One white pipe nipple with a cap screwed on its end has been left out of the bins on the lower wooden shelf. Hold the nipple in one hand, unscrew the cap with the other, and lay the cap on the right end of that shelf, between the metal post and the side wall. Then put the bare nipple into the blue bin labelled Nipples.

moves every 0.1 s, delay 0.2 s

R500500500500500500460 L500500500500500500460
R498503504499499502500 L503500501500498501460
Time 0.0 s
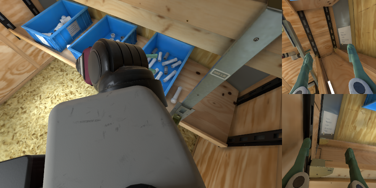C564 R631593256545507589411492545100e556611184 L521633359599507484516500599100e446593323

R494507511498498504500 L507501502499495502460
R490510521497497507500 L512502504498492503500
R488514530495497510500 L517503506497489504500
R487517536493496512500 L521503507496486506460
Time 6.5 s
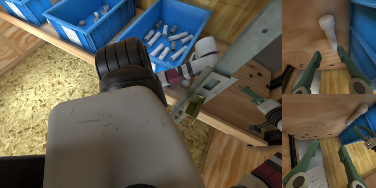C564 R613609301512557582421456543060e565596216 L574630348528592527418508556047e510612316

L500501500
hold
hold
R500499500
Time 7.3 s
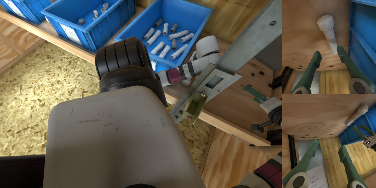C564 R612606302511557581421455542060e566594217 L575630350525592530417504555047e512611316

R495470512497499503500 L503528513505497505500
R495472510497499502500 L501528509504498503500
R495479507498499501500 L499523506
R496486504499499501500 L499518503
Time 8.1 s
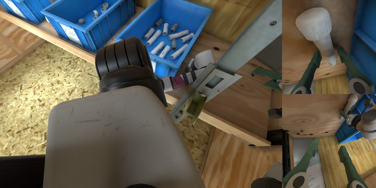C564 R609589308507562578422454543060e572582223 L576648356516591538415494552047e514613311

L500502500500500500460
L500501500500500500460
L500500500
hold
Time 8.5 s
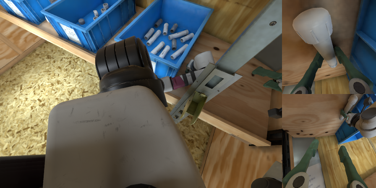C564 R609589308507562578422454543060e572582223 L576649356516591538415494552032e514613310

hold
hold
hold
R500500500501513516500 L500492499
R500500500503526532500 L501483498
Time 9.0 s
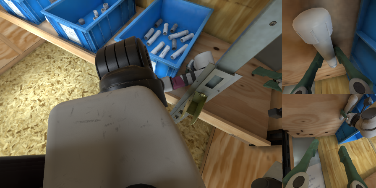C564 R609589308507562578422454543060e572582223 L576649356516591538415494552031e514613310

R500500500503530537500 L510476498499498502500
R500500499503530537500 L520474498497496504500
R501500499504530537500 L530473501493494506500
R501500500504530537500 L534471505490492506500
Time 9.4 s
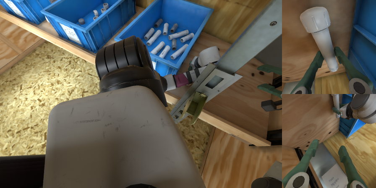C564 R609589308507563578488423563060e572581223 L582639355511593535413492548031e521609313

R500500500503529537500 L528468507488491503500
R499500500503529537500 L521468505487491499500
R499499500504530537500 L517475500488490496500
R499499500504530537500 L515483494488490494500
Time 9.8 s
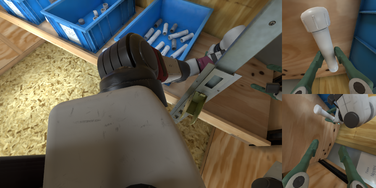C564 R609590308507563578550430552060e572581223 L593627358504598520408496539031e538592321

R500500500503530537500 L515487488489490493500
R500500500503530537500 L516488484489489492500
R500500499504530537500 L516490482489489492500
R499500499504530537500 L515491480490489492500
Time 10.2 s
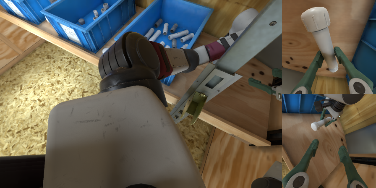C564 R609589308508563578597478508060e572581223 L601620352513599502403512520030e542586324

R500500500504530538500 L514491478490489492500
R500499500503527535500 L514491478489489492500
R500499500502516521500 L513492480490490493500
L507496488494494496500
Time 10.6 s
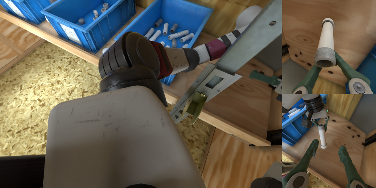C564 R609589308507562578590530468060e572581223 L607616343526596491403526500000e541586324

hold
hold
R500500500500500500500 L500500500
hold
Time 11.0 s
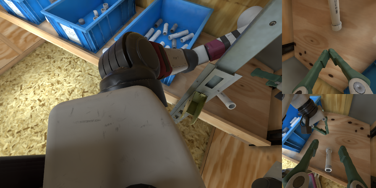C564 R609589308507562578588532466060e572581223 L608615341528595488404528496000e541587324

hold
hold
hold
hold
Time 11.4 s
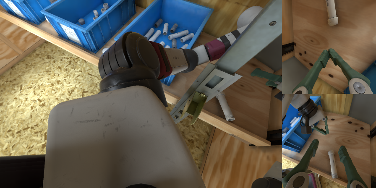C564 R609589308507562578588533466060e572581223 L609615341528595488404528496000e541587324

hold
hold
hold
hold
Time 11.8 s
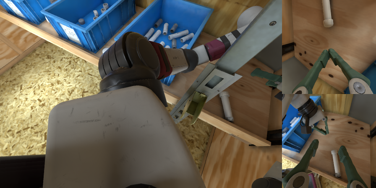C564 R609589308507562578588533466060e572581223 L609615341528595488404528496000e541587324

hold
R500506497499499499487 L500499498498499500540
R500513493497497498500 L500499497495497501540
R501520488495496496500 L500499495492496501540
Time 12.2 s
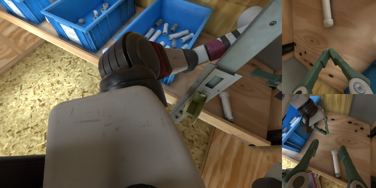C564 R610590308507563578589532467060e572582223 L609615340528595487404528495000e541587324

R501526485493495495500 L501498494489495501540
R501532482492494495500 L501497493487494502540
R501536480491493494500 L500496492486494502535
R501537478490492493500 L500496491485493502500
